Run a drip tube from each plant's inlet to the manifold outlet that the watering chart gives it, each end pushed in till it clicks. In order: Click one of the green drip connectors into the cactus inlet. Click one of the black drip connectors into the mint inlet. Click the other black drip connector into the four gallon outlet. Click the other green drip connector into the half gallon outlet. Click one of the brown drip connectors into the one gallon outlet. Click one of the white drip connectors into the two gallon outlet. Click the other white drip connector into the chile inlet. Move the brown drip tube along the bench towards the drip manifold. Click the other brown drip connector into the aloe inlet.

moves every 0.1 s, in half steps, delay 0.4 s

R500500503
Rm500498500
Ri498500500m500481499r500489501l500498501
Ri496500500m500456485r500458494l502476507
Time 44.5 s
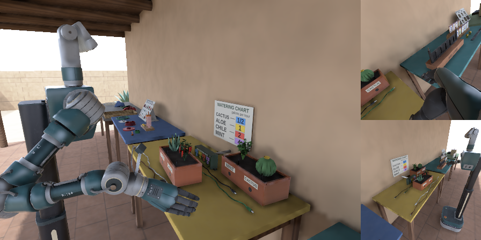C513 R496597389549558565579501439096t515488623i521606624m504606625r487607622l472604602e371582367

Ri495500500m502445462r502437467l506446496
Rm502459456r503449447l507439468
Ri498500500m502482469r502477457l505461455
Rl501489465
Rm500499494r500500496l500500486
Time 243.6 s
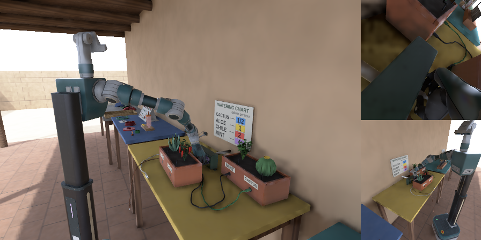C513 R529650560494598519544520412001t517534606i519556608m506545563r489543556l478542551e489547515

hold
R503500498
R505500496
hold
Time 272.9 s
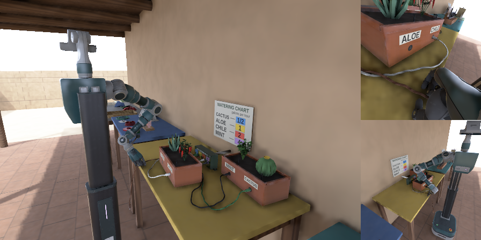C513 R430657568532591525561500421014t517527606i517567608m506544574r490540566l479540559e448558598

Rt500505501i500496501
hold
Ri500496500
Rt499502500i500495500
Ri500495500
Rt499502500i500495500
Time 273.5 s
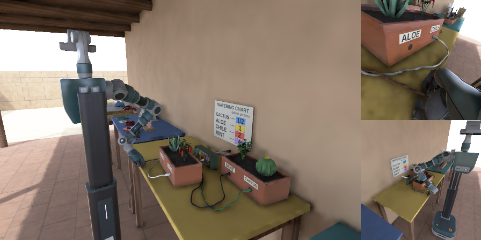C513 R430657568532592525561500421011t518528606i518566607m506544574r490540566l479540559e448558598

Rt499503500i500496500
Rt499503500i500496500
Rt499503501i500496501
Rt499503501i500496501
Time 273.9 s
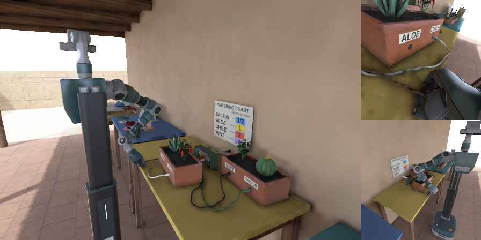C513 R430657568532592525561500421006t518532606i518561607m506544574r490540566l479540559e448558598

Ri500496501
Rt499503500i500495500
Ri501495500
Rt500503500i501495499
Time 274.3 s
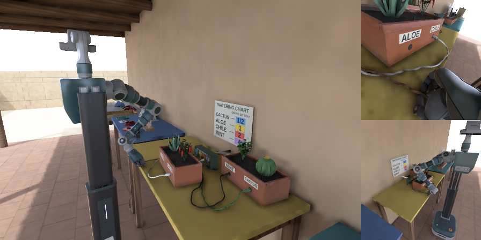C513 R430657568532592525561500421001t518534606i519557607m506544574r490540566l479540559e448558598

Rt499499500i500498500
Rt500505497i501494497m500500499r500500499l500500499
Rt501512493i502488492m501500497r500500497l500500497
Rt501517490i503484489
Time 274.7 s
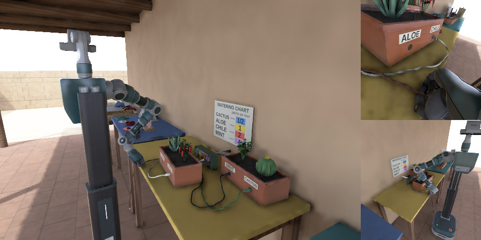C513 R430657568532592525561500421000t518536606i519554608m506544574r490540566l479540559e448558598

R499502498502500499500t501517491m500500497r500500497
Rm500500497r500500497l501501498
Ri503485491m500500497l501501498
Rm500500497r500500497l501501498
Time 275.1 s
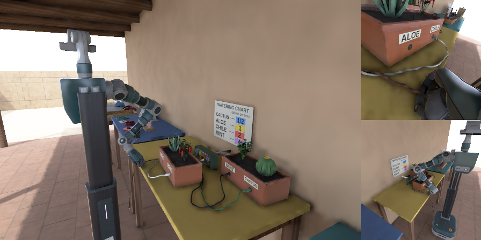C513 R430657568532592525561500421000t518536606i520553607m506544573r490540565l479540558e448558598

Rm500500497r500501497l500500498
Rm500500497l500500498
Rm500500497r500501497l500500498
Rm500500497l500501498
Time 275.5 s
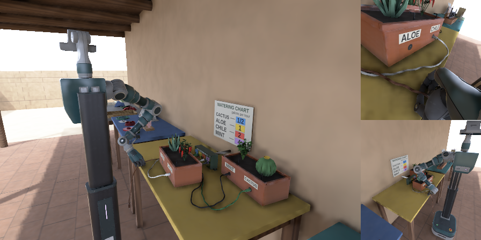C513 R430657568532591525561500421000t519537605i519553607m506544569r490540561l479540555e447558598

Rm500501498r500501498
Rr500501499
Rm500501499r500502499
R497500500
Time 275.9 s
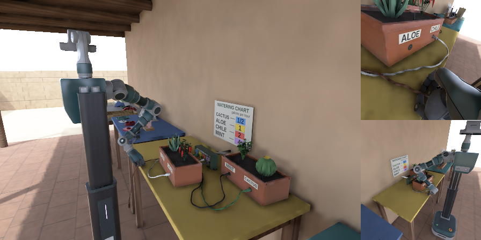C513 R430657568532591525561500421000t519537605i519553607m507544565r490541558l478541553e447558598

R497488500
R499476498
R500466497t501514493i503486492
R499464496t500509495i502490495l500500499
R498468497t500507497i501493497
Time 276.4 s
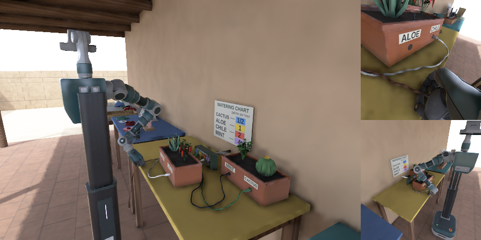C513 R430657568532591525561500421000t519537605i519553607m507545563r490543556l478542551e447558598

R498474497
hold
R500494497i502492496
hold
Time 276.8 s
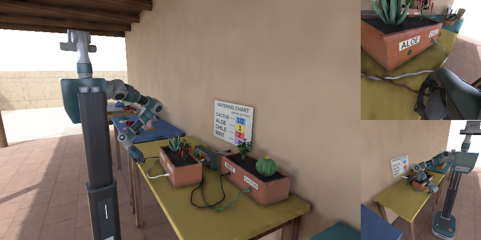C513 R430651568532591525561500421000t518537606i519553607m507545563r490543556l478542551e450555598

hold
R499500498
hold
hold
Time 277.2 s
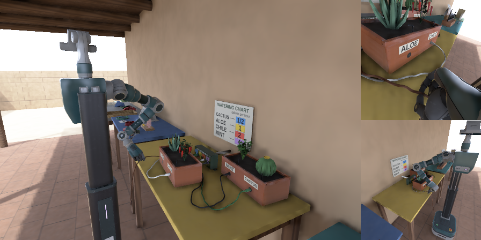C513 R430648568532591525561500421000t519536606i521553608m507545563r490543556l478542550e451553598

hold
hold
hold
hold
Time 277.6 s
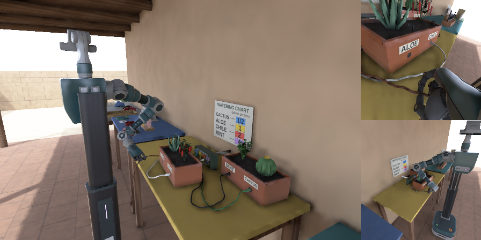C513 R430648568532591525561500421000t519536606i523552608m507545563r490543556l478542550e451553598

hold
hold
hold
hold
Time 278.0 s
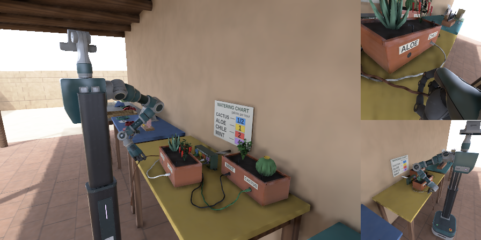C513 R430648568532591525561500421000t519536606i523552608m507545563r490543556l478542550e451553598

hold
hold
R503494520502500499500
R506490545502498496500e503478508
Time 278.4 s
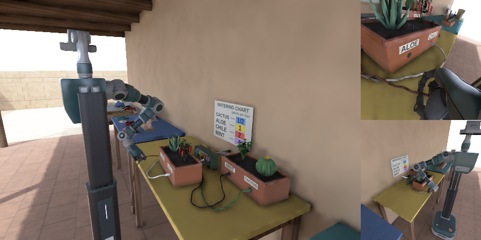C513 R430648568532591525561500421000t519536606i523552608m507545563r490543556l478542550e451553598

R510486570505498494500
R512484583507498492500
R514482589507498492500
R513482588507496492500
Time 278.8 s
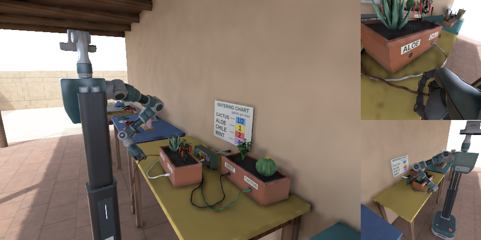C513 R430647571533591526561500421000t519536606i523552608m507545563r490543556l478542550e452552598

R513482588507496492500
R513484588507496492500
R516484588508498491500
R520484587508496491500
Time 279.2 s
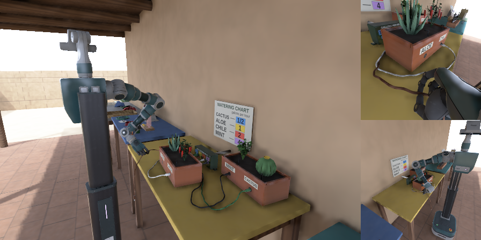C513 R433644589537588529563500422000t519536606i523552608m507545563r490543556l478542550e452547600

R525486586508496491500
R530488583508496491500
R536492578508496491500
R541494572507496492500e493492508
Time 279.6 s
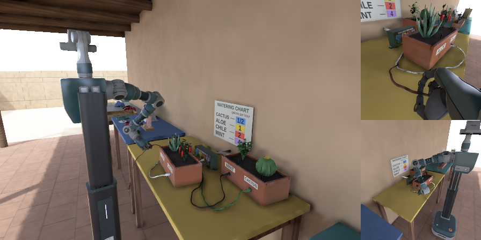C513 R436641608541584534564500423000t519536606i523552608m507545563r490543556l478542550e452544601

R546496568507496492500
R548498564508496491500
R553502560508496491500t500509495i498492495
R556504558510496493500t500511494i498490494
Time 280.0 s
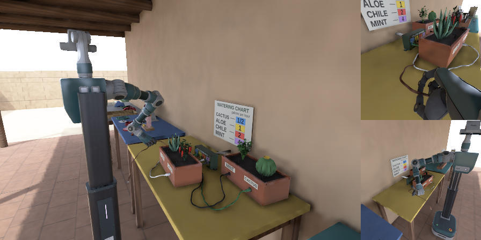C513 R443639626545580539566500425000t519536606i523552608m507545563r490543556l478542550e451542602

R559504556510496493500t500509495i498492495
R560504553508496491500t500511494i499490494
R563506548507498492500t500512494i500489493
R567508542506498495500t501514493i502487492
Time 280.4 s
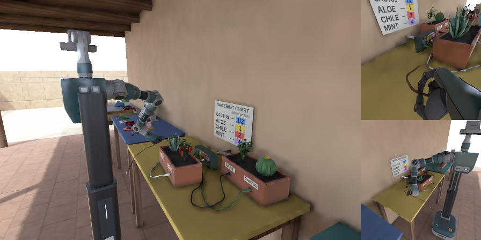C513 R454639640549575544568500426000t519536606i523552608m507545563r490543556l478542550e450542603

R568508534506496495500t501516491i503486491
R568508527t501517490i503484489
R566508518504498495500
R564508512
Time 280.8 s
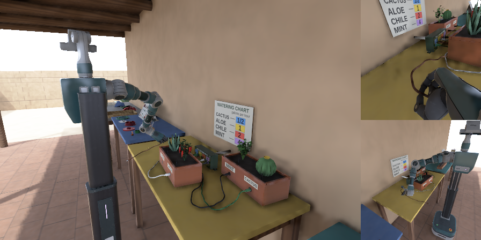C513 R467640651552570549569500427000t518536606i519553608m507545563r490543556l478542550e449544603

R561510504
R563510500t501515492i503486491
R562510496t501517491i503485490
R562510493t501515492i503486491
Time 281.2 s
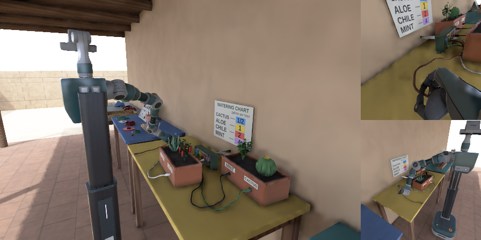C513 R481643657553567552570500429000t518537606i519552607m507545563r490543556l478542550e449547603

R562510493t501514492i503487492
R561510494502500499500t500510495i502491495
R554508495i502490495
R541506494t501512494i503488494
